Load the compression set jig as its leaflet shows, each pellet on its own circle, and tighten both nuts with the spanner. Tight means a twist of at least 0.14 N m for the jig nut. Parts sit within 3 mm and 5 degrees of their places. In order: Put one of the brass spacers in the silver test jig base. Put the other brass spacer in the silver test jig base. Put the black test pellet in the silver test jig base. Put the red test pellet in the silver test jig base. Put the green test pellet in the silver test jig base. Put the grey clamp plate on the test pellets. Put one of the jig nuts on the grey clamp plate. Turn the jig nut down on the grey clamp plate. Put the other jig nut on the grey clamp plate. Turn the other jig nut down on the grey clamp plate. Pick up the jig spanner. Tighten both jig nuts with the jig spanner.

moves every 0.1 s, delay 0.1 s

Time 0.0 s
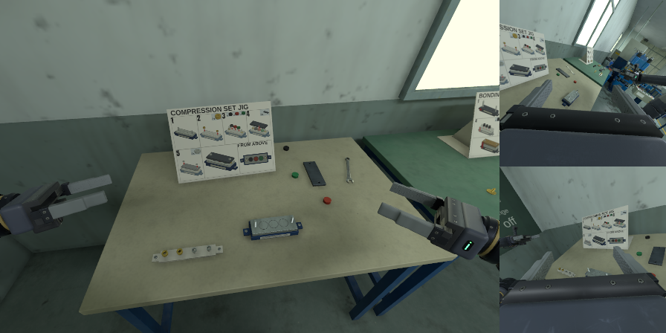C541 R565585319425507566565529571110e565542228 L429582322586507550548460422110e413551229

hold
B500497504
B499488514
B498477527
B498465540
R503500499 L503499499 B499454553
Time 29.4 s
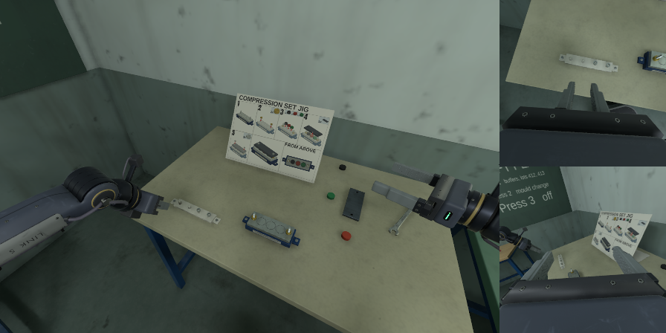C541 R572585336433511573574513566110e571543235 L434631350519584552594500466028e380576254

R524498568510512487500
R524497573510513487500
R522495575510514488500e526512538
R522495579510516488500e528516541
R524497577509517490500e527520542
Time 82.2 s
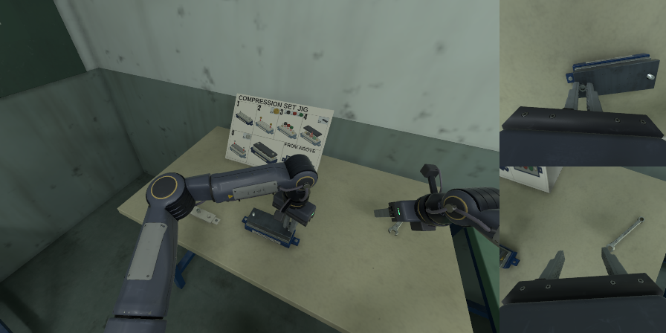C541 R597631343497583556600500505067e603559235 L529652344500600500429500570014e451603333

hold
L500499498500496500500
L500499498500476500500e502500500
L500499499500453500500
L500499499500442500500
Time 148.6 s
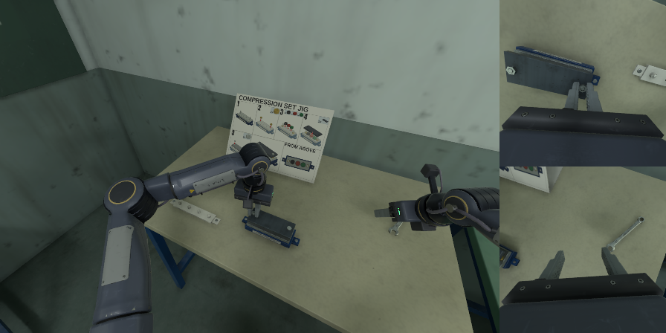C541 R598631343497583556600500505067e604559235 L501653358500600500407500538012e428605331

hold
hold
hold
hold
L499500499500496500500
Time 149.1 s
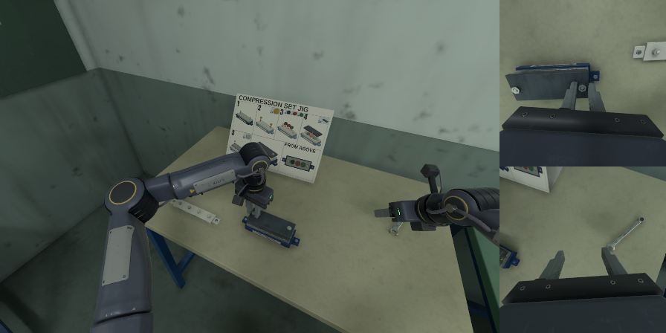C541 R598631343497583556600500505067e604559235 L501653358500600500417500556019e429605331

L499500499500478500500
L500499499500457500500e500497499
L500499499500447500500
L500499499500445500500
L499499499500444500500e499494498
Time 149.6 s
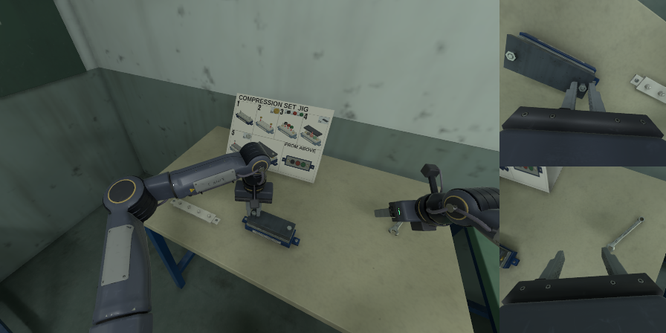C541 R598630343497583556600500505067e604559235 L501653358500600500400500499019e429603331

L499499499500444500500
L499500499500444500500
L500499499500444500500
L499499499500444499500e499493498
L499499499501444499500
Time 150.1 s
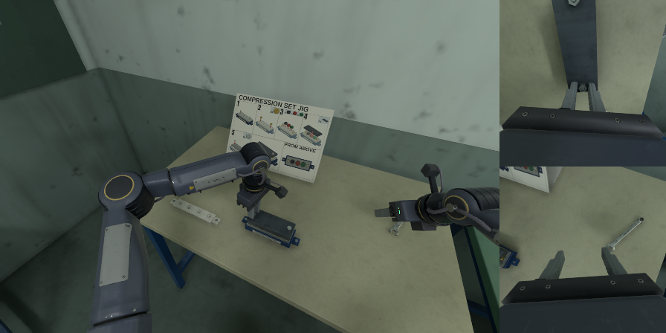C541 R598630343497583556600500505067e604559235 L501653358500600500449500414019e429599329

L499500499500445500500
L499499499500444500500e502492498
L499499499500444500500
L499500499500444500500
L500499499500445500500
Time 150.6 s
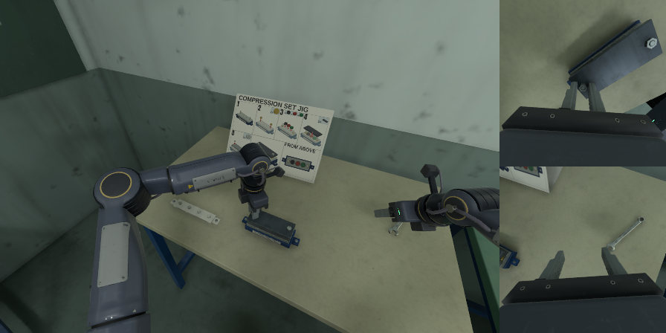C541 R598631343497583556600500505067e604559235 L501653358500600500546500411019e429595328

L500498500500444500500e502491496
L499499499500444499500
L499500499500445500500
L499499499500444500500
L500499499500445500500e503490496
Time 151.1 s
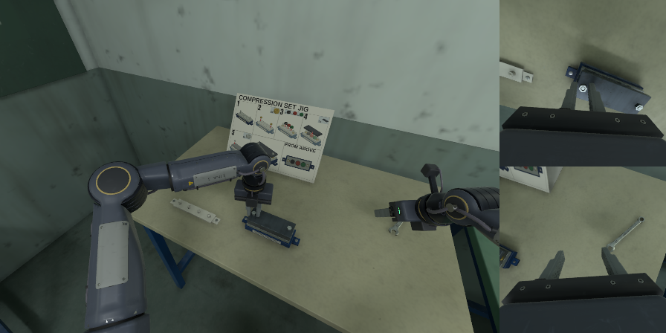C541 R598630343497583556600500505067e604559235 L501653358500600500600500492019e430588326

L499499499500444500500
L499499499500445500500
L499499499500444500500
L499500499500445500500e504491496
L500499499500444500500
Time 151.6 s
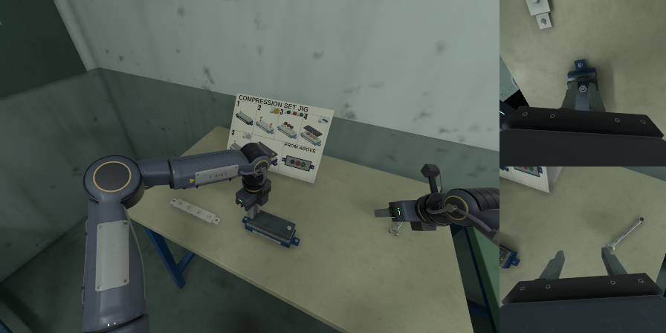C541 R598631343497583556600500505067e604559235 L501653358500600500559500580019e432582323

L499499499500448500500
L499499499500466500500
hold
hold
L499499500
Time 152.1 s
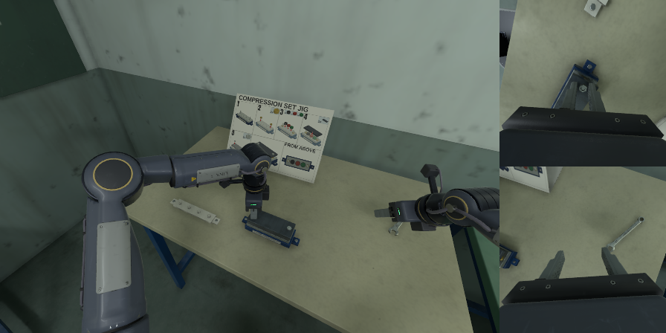C541 R598631343497583556600500505067e604559235 L501653358500600500503500600019e434578321

L499499500500500499490
hold
hold
hold
hold
hold
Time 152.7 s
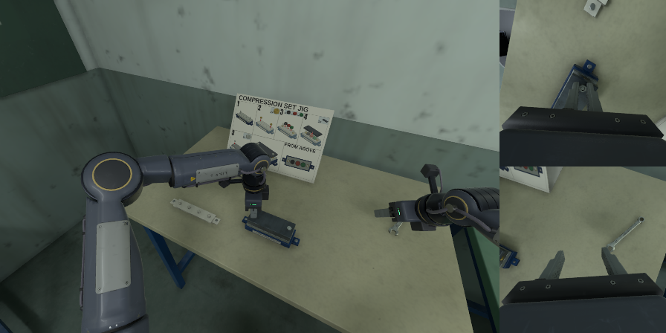C541 R598631343497583556600500505067e604559235 L501653358501600500503500600013e434578321

L499499499500504500497
L499499499501522500497
L499499499501543500497
L499500499500554500506e495514507
L499500499500555500500
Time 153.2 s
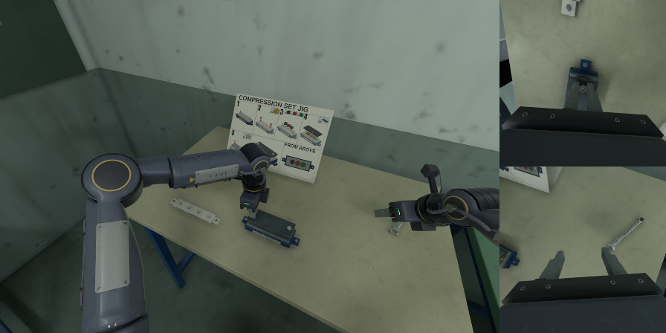C541 R598631343497583556600500505067e604559235 L501653358500600500543500590013e433579321

L499500499500555500500
L499500499501555500500e496514507
L499500499501556500500
L499500499500556500500
L499500499500555500500
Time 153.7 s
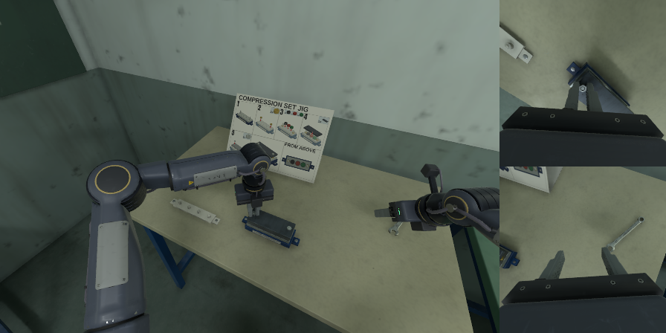C541 R598631343497583556600500505067e604559235 L501653358500600500599500510012e431587325

L499500499500555500500e497513505
L499500499500556500500
L499500500500555500500
L499500500500556500500
L499500500500556500500e497513504
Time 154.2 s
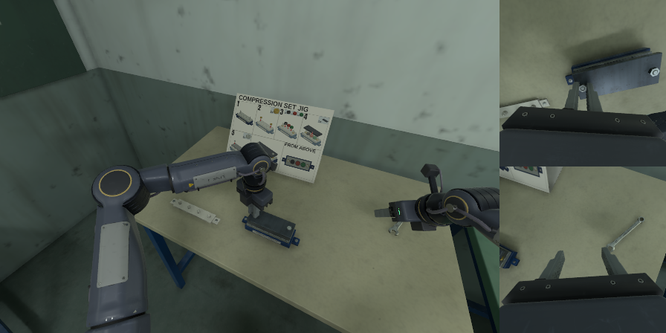C541 R598631343497583556600500505067e604559235 L501653358500600500561500421012e429592327

L499500500501555499500
L499500500501556499500
L499500500500556500500e498511503
L499500500500556501500
L499500500501556500500
